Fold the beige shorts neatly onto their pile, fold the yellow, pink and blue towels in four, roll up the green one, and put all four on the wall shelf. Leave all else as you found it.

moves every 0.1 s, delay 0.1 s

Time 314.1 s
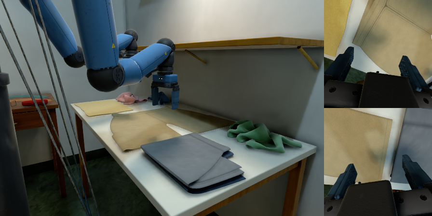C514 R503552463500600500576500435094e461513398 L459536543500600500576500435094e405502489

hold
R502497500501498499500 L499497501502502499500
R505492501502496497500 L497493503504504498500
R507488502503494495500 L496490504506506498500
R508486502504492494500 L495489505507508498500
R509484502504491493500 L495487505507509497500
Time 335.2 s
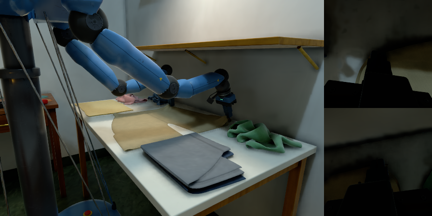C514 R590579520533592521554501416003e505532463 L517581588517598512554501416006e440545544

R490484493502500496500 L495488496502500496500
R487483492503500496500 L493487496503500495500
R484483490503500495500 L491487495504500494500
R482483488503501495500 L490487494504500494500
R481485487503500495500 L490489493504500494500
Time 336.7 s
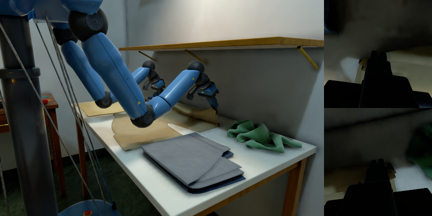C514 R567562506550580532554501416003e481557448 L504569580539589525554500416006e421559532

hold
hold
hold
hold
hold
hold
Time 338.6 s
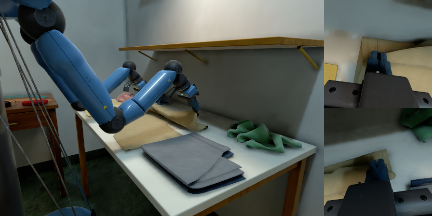C514 R540562489550580533554501416003e455557431 L477568563539588526554500416006e396559516

hold
hold
hold
hold
hold
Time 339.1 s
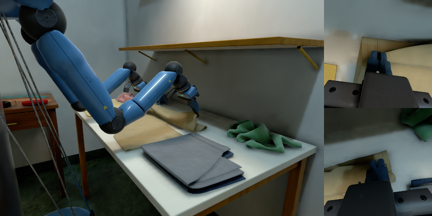C514 R541563489550580532554501416003e455557431 L478569563539589525554500416006e395559516

hold
hold
hold
hold
R499498499 L499498500
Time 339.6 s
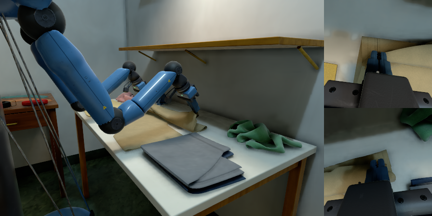C514 R541563489550580532554501416003e455557431 L478569563539589525554500416006e395559516

R500493500e500494500 L500493500e500494500
R500485500e500485500 L500485500e500485500
R500478500e500479500 L500478500e500479500
R499474500e501477501 L499474499e501478501
R499474500e502478501 L499475499e502478501
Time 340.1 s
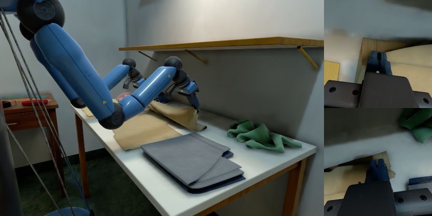C514 R541557489550580532554501416003e455551431 L478563563539589525554500416006e395554516

R500477500e501479500 L499478500e501479501
R501480500e500480500 L500480500e500480500
R500483500e499481499 L500483500e499481499
R500489499e497485498 L500489500e497485499
hold
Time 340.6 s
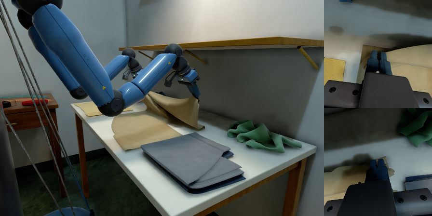C514 R541545489550580532554501416003e456540432 L478551563539589525554500416006e396542516

hold
hold
hold
hold
R499499500
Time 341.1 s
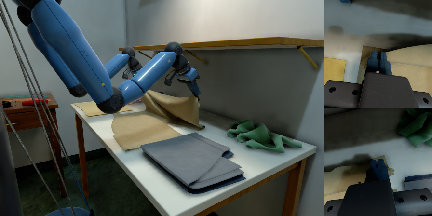C514 R541544489550580532554501416003e455538431 L478551563539589525554500416006e395541516

hold
hold
hold
hold
hold
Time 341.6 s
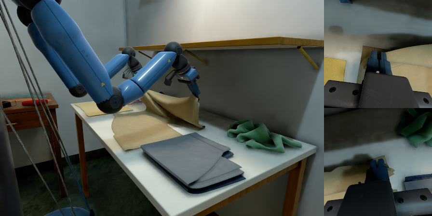C514 R541544489550580532554501416003e455538431 L478551563539589525554500416006e395541516

hold
hold
hold
R494497496 L496499498
R489494492500500499500 L493499497501500499500
R485493490 L492500496
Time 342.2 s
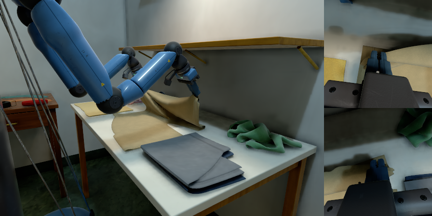C514 R540543488550580532554501416003e454538431 L477550563539589525554500416006e395541516

R484493489501500499500 L491499495501500498500
R483495489 L490500494
R483495488500500499500 L490500495501500498500
R481496487500500499500 L490500495
R480496487500500499500 L490500494501500499500
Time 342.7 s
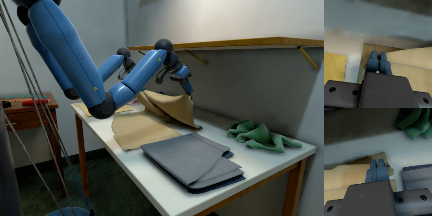C514 R532541483551579533554501416003e448542427 L473551560541587526554500416006e389544512

R479497486501500499500 L489501493501500498500
R479498485501500499500 L488501493501500498500
R478498485500500498500 L487502493501500498500
R477499485500500498500 L488502493502500498500
R476501484501500499500 L488502493502500498500
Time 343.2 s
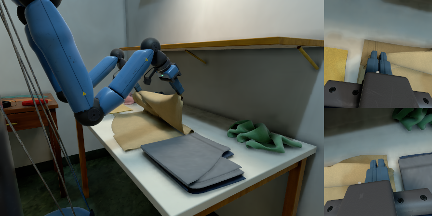C514 R519539475554577534554500416003e439546420 L466551557545585528554500416006e382546508

R476502484501500499500 L487503493502500497500
R476505484 L487506493502500497500
R475509483501500499500 L486508492502500497500
R475511483501500498500 L487510492502500497500
R476513484 L487511492502500497500
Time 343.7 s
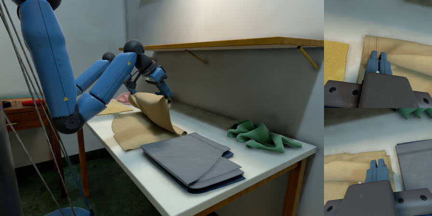C514 R506541466555575536554500416003e424549410 L459554553549581531553500415006e371549502

R477515484501500499500 L487511493502500497500
R478516484501501498500 L488512493502500497500
R478517485 L488513493502500497500
R479518486500500499500 L488513494502500498500
R480520486501500499500 L489513494502500498500
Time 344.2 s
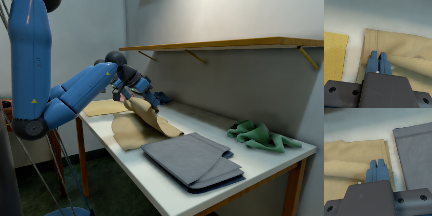C514 R493550458558573536553500415003e404548395 L453561549554577534553500415006e357549495

R481523487501500498500 L490514494502500497500
R482524487 L490515495502499497500
R483524488500500499500 L491515495502499497500
R485523489500500499500 L492514496
R487522490500500499500 L493513497501500498500
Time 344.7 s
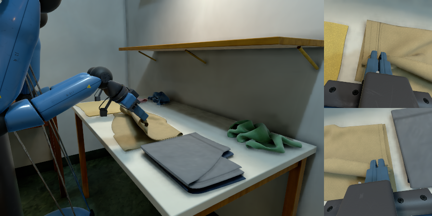C514 R484561452559571538553500416003e387541382 L448568546557574536554500416006e345548489

R489521492 L494512498501500498500
R490520492500500499500 L495512498502500498500
R491518493 L496511498
R492517493 L496510499
R493516494 L497509500501499499500
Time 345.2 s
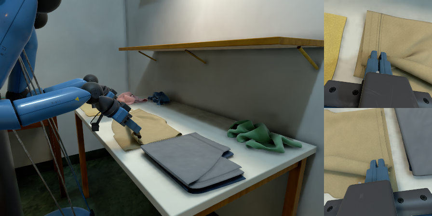C514 R476573447560570539554500416003e379534374 L444575543560570538553500415006e338546486

R494514495500501499500 L498508500
R497509496
hold
hold
R500501499
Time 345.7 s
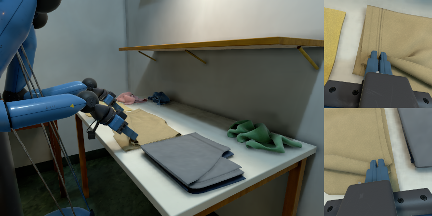C514 R474578446561569539554501416003e377532371 L443578543561569538553500415006e336545485

hold
hold
R501502498499500500510 L500501502500500500503
R501503498499500500515 L500502502500500500512
L499502502
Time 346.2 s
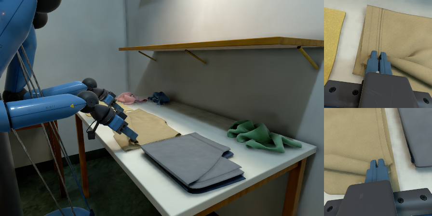C514 R474579446561569539554501416003e377532371 L443579543561569538553499415006e336545485

R500502499499500501515 L499502501501499500522
hold
R500501500500500500510 L500501499500500500514
L499500499
R499500499500500500507 L499500499500500500508
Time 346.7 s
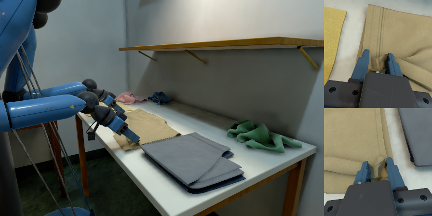C514 R474580445561570539554500416038e377532371 L443580543561569539553500415037e336545485

R498500499 L499500499500500501500
R498500499499500501500 L498500499499500501500
R496499498498500503500 L496498498499500502500
R494498496497500504503 L493497496498500503503
R492497494497500504500 L490496493498500503500
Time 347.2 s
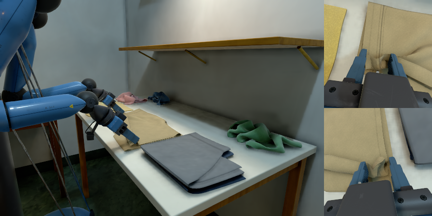C514 R472579444559571538554500416045e377532371 L442579542560571538553500415045e335545484

R490495494497500505500 L488495492498499503500
R490496494496500505500 L487495492498499504500
R491496494496500505500 L487495491497500504500
R492497495495501507500 L487497491496500507500
R492498495494500510503 L488498490494500510500
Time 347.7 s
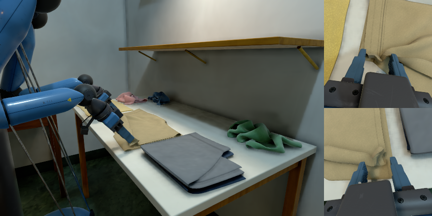C514 R468578441553578533554499416048e376531369 L436577538555575536554500416048e332544483

R493498495493500511500 L489498488493500511500
R494498496492500512500 L490498487492500512500
R494499496492500512500 L490498485492500512500
R493499496492500512500 L491498483492500512500
R493498496492500513500 L491498482492500512500
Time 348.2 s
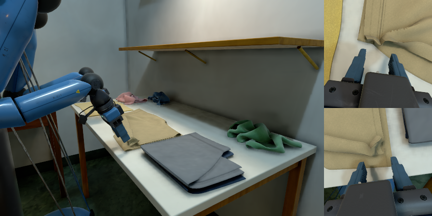C514 R463577439535591522554499416051e382536376 L429576531538589525554501416048e336546486

R494498496492500512500 L492498483492500512500
R497499498495500507500 L495499490495500508500
hold
hold
hold
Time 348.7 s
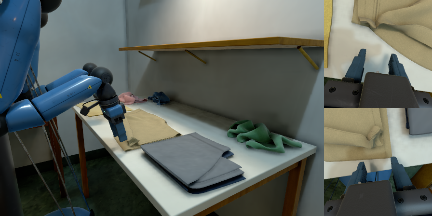C514 R461576437520597512554499416051e389541383 L426575525523596516554501416048e342547490

R500498500 L500498499
R500494500e500494501 L500494500e500494500
R500488500e500487500 L500488500e500487500
R500482500e500482501 L500482500e500482500
R500477500e501481501 L500477500e501481500
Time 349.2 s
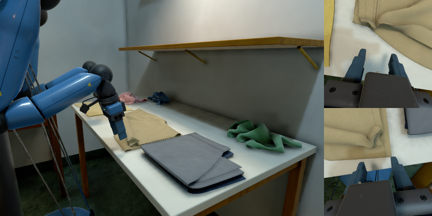C514 R461573437520597512554499416051e389539383 L425572525523596515554501416048e342545490

R500475500e501481502 L500475500e502480501
R500478500e501480501 L500478500e501480500
R500479500e501480501 L500479500e501480500
R500480500e500480500 L500480500e500480500
R500480500e500480501 L500480500e500480500
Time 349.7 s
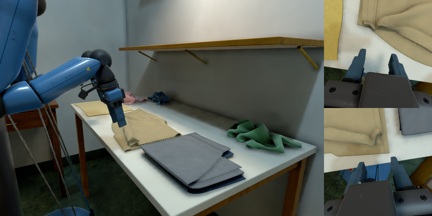C514 R461561437520597512554499416051e389528383 L425560525523596515554501416048e343534490

R500480500e500480501 L500480500e500480500
R500479500e500480501 L500479500e500480500
R500480500e500480500 L500480500e500480500
R500481500e500480500 L500481500e499480500
R500481500e500480500 L500481500e499480499
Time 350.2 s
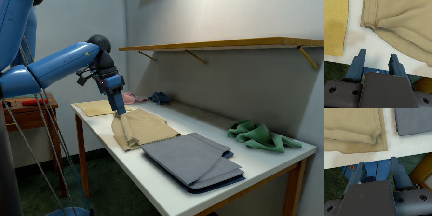C514 R461550437520597512554499416051e389517383 L425550525523596515554501416048e343523490

R500480500e500480501 L500480500e500480500
R500480500e500480500 L500480500e500480500
R500480500e500480500 L500480500e499479500
R500484500e499479499 L500484500e498479499
R500489500e498482499 L499490500e497482499
